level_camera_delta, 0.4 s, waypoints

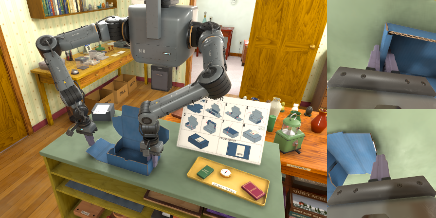R -367 723 969, 11 99 10, -92 6 38, 0. L -43 733 828, 4 100 2, -93 3 37, 14. Base. Camera 763, 0 47 88, 100 -1 0

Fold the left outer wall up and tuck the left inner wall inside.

R532479489487501488537 L499504502500500498496 B500500500
